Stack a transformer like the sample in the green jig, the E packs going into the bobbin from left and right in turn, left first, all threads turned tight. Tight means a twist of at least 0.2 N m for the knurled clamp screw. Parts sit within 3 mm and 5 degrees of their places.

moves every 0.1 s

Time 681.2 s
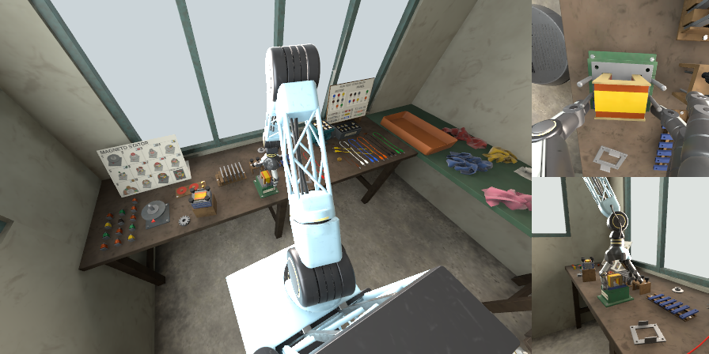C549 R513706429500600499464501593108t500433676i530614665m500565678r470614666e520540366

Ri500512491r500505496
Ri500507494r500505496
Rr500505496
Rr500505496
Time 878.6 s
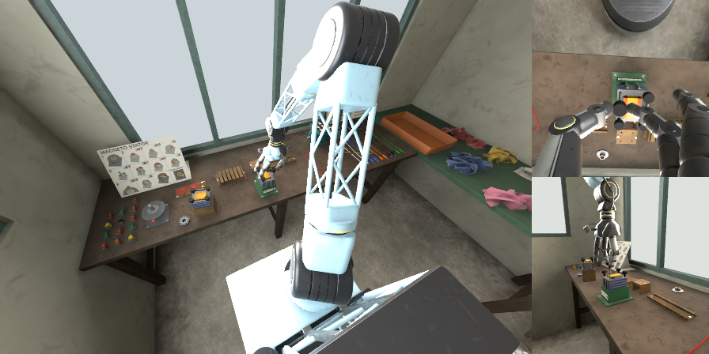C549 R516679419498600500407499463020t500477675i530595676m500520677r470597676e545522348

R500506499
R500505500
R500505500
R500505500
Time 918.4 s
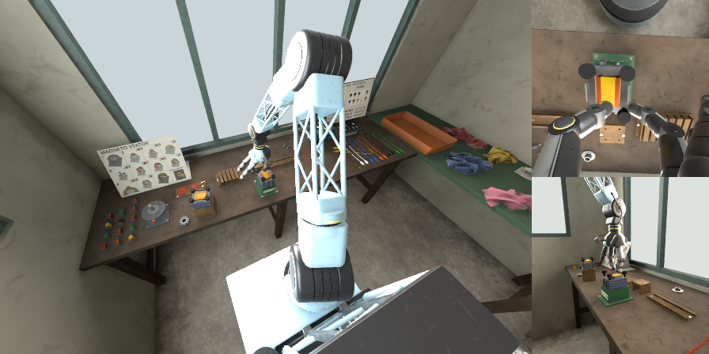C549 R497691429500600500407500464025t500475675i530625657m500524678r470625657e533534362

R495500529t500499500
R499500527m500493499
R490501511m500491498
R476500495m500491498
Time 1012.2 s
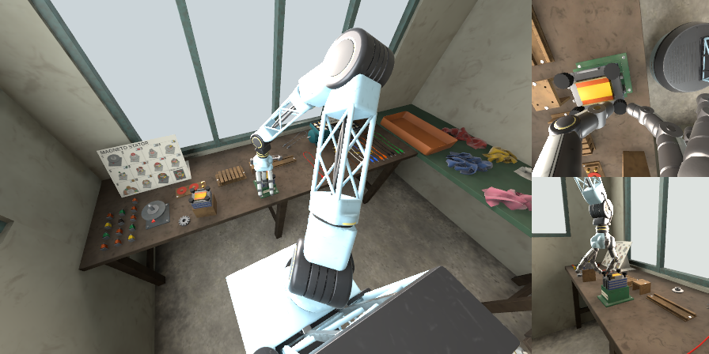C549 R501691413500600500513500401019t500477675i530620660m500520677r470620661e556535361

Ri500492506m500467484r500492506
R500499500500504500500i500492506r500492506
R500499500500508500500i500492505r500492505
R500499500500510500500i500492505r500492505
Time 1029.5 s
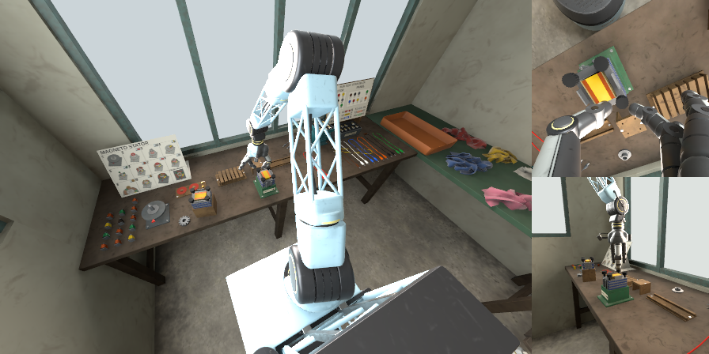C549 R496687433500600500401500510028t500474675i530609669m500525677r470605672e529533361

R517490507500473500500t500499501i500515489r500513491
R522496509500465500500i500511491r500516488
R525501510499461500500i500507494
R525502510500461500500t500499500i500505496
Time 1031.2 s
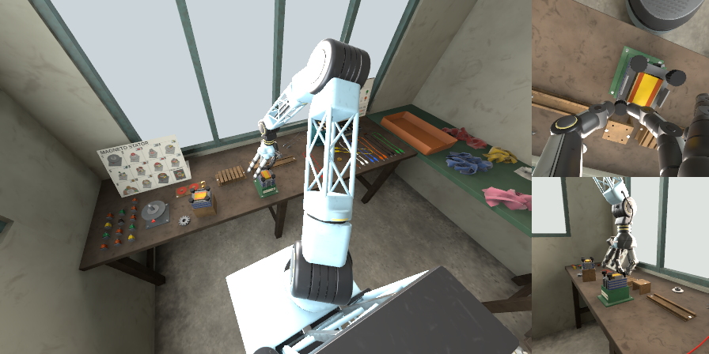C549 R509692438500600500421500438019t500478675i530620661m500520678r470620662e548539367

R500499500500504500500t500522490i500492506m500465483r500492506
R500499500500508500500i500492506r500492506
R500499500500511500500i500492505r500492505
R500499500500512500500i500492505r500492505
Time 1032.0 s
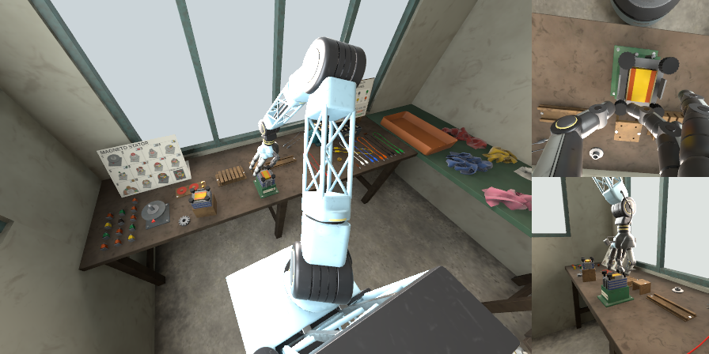C549 R509692438500600500409500458018t500479675i530602673m500520678r470602673e544538366

hold
hold
R501499500500505500500
R501499500500510500500
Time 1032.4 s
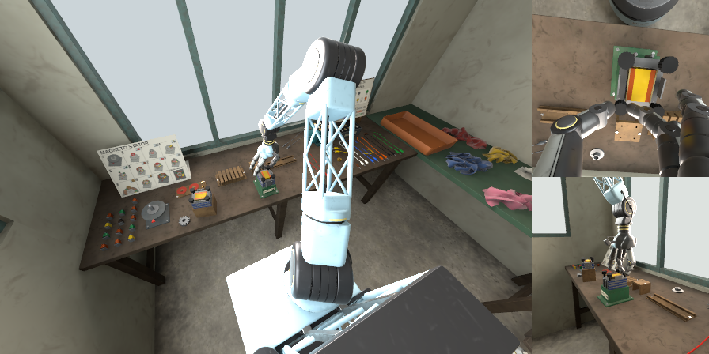C549 R509692438499600500408499461018t500479675i530600675m500520678r470600675e544538366

R500499500500512499500
R500499500501512499500
R500499501501512500500
R501499500500512500500
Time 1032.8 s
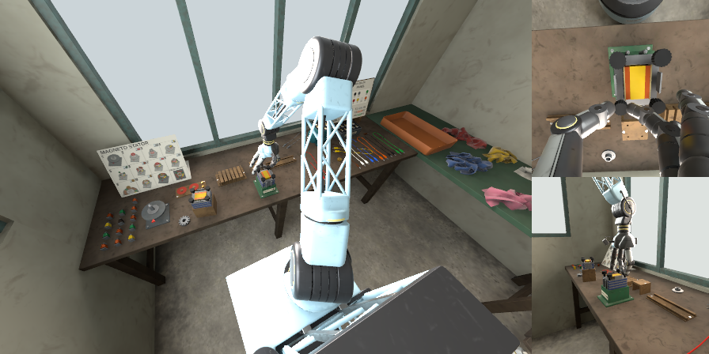C549 R509692438500600500403500476018t500479675i530600675m500520678r470600675e542537366

R500500501500508500500
R500500502
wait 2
R500500500500500500500
hold
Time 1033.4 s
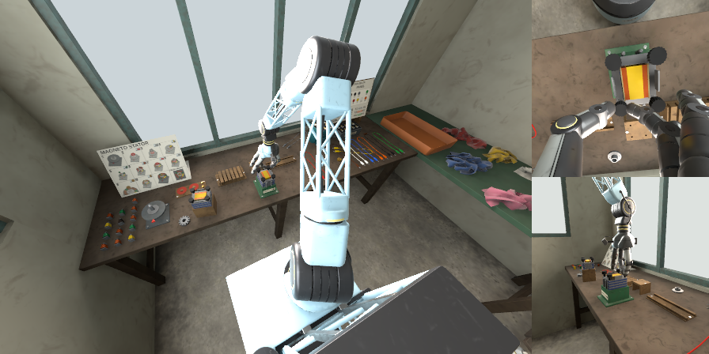C549 R509692437500600500402500481017t500479675i530600675m500520678r470600675e541537365

hold
hold
R500500500500500500500
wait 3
R500500502500501500500t500515494m500475489
R500499503t500504499m500492498
Rt500499500m500500501
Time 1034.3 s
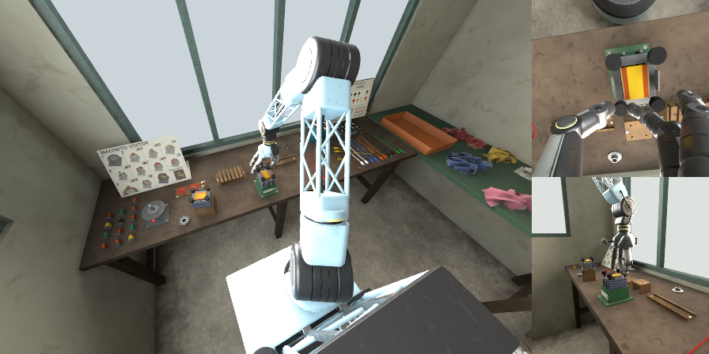C549 R509692437500600500402500482018t500479675i530600675m500520678r470600675e541537366

Rm500501500
Rt500499499
Rm500500499
Rt500497500m500501499
Rt500495500m500503499
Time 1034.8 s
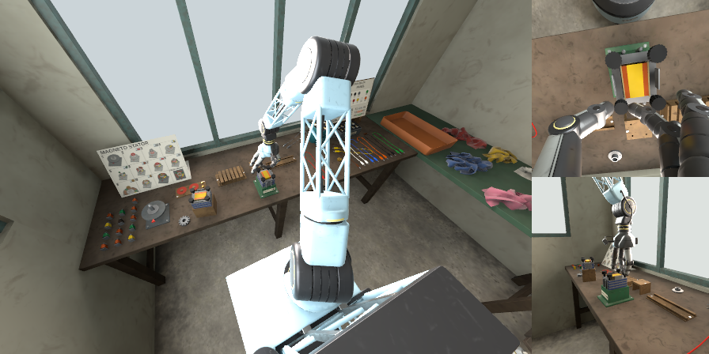C549 R509691438500600500402500482024t500477675i530600675m500524678r470600675e541537366

R500498500t500496500
R500494500t500498500
R499486500t500499500i500512493r500512493
R498478500500499500500t500497501i500515491m500502501r500514491
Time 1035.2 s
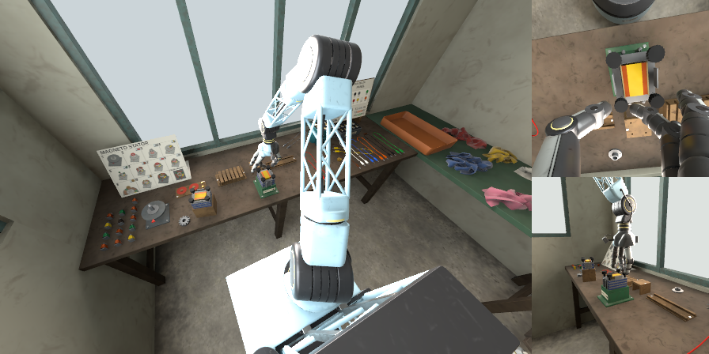C549 R509689438500600500402500482030t500473675i530602674m500526678r470602674e541536364

R494469502500497500500t500493501i500513491m500506500r500513491
R491463504500495500500t500490501i500507494m500509500r500506495
R488458506500493500500t500488501i500505496m500511500r500515488
R485455506500492500500t500487500i500508494m500512500
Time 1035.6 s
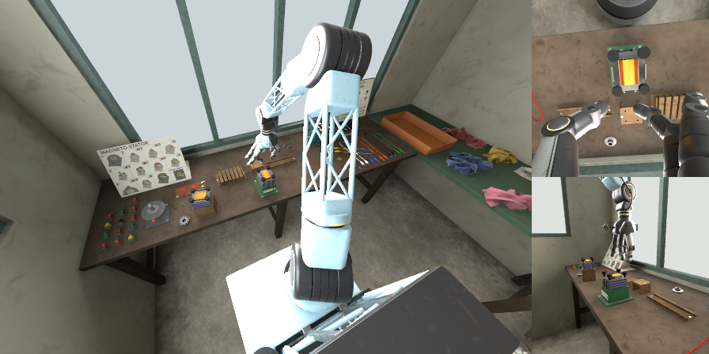C549 R506674439500600501403500475046t500465676i530611668m500534678r470612668e541530358

R484456506500492500500t500487500i500515488m500512500r500513489
R485461506499493500500t500487500i500512490m500512500r500505496
R490472505499495500500t500487500i500505496m500512500r500502498
R494483503499496500500t500488500i500503497m500511500r500501499
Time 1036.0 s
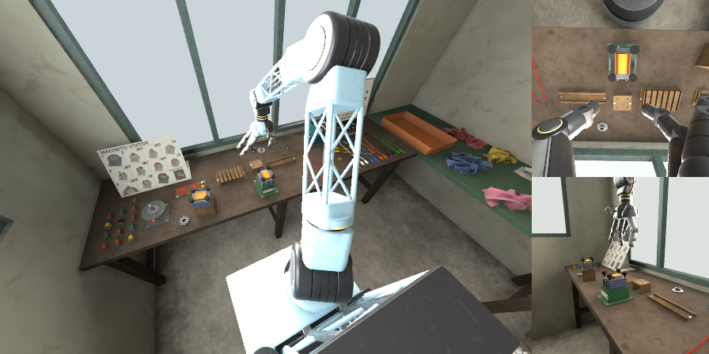C549 R500658442500600500406500465074t500451676i530624658m500548678r470624657e541526353

R498493501
hold
hold
hold
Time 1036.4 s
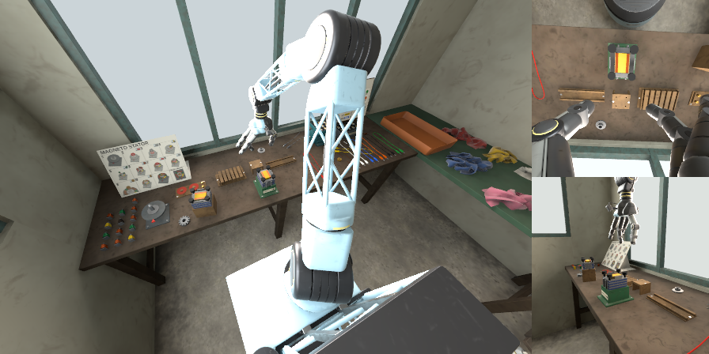C549 R499656442500600500407500464088t500443676i530624657m500555678r470625657e541526352

hold
hold
hold
hold
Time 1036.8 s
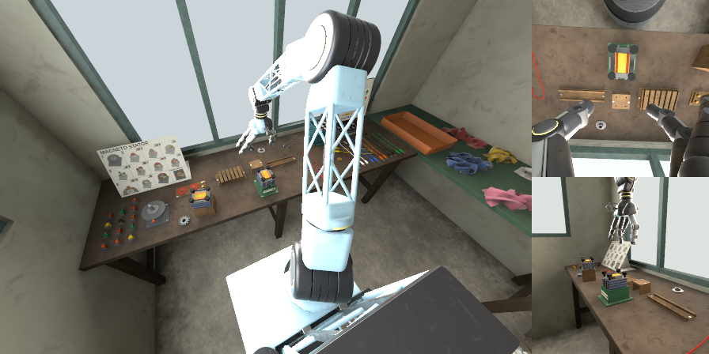C549 R499656442500600500407500464089t500443676i530625657m500555678r470625657e541526352

hold
hold
hold
hold
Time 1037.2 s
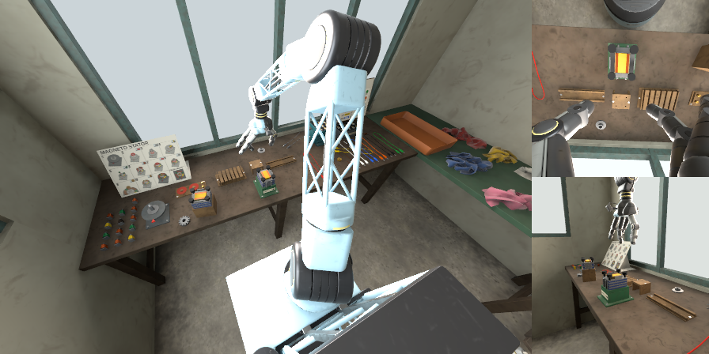C549 R499656442500600500407500464089t500443676i530625657m500555678r470625657e541526353

done
